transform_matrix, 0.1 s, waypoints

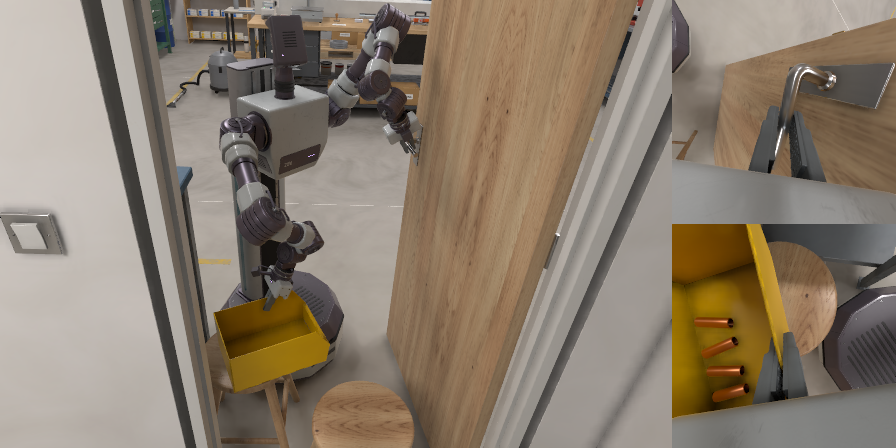R 293 -304 590, -16 -40 -90, -93 36 0, 2. L 378 278 1008, 1 57 -82, 49 71 50, 15. Camera 1190 -954 1614, -57 62 -53, 72 70 4
right matrix: -0.329 -0.931 -0.156 0.293 -0.842 0.364 -0.398 -0.304 0.427 0.000 -0.904 0.590; gripper: 0.002
left matrix: -0.871 0.492 0.014 0.378 0.412 0.714 0.566 0.278 0.268 0.499 -0.824 1.008; gripper: 0.015

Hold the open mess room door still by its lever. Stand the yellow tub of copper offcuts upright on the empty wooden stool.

right matrix: -0.499 -0.834 -0.235 0.240 -0.753 0.552 -0.359 -0.309 0.429 -0.002 -0.903 0.586; gripper: 0.000
left matrix: -0.873 0.488 0.015 0.378 0.411 0.718 0.562 0.278 0.263 0.497 -0.827 1.008; gripper: 0.000
